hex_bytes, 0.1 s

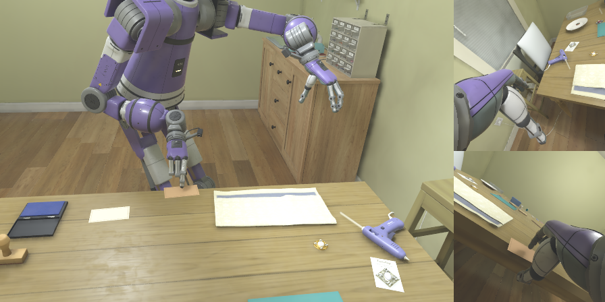R -121 600 904, 5 89 -45, 11 -45 -89, 39, tips 15 6 124, 15 77 125, 6 44 74, -10 40 66. L 308 378 1047, 0 100 0, -79 0 61, 96, tips 15 12 123, 21 -106 124, 4 -106 125, -13 -107 122. Camera 612, 2 47 88, 100 -3 0

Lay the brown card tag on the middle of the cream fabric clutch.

7FB8008077837F57FDB6680182D7FC8007E3801800800800800800800800800800800800800000800800800800800800800800800800800800
